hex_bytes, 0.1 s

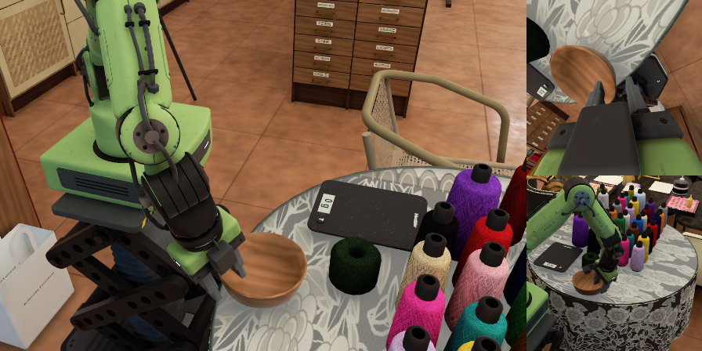R -61 563 507, 21 96 19, -71 28 -65, 40. Camera 636, 0 59 81, 100 0 0

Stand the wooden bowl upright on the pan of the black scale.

80880286080080080091C
